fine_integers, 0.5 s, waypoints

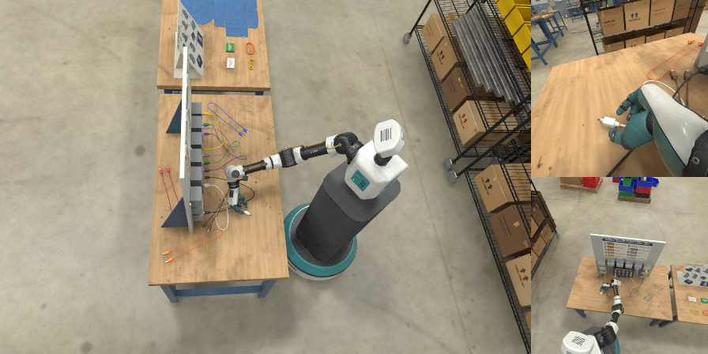R 498 -325 28, -27 64 -72, 92 39 0, 15, tips 14 26 124, 15 69 126, 7 43 74, -10 40 66, -21 39 59. Base. Camera 1080 215 1968, -37 -29 -88, -77 62 12
49836,-32531,2780,-13532,-20419,-5484,1535,1442,2564,12413,1522,6865,12552,658,4333,7408,-957,3983,6631,-2135,3878,5926,0,0,0

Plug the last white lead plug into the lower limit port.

49437,-31366,1516,-13584,-20415,-5457,1565,1456,2570,12416,1515,6835,12550,654,4343,7428,-962,3983,6644,-2128,3869,5862,20,-10,4
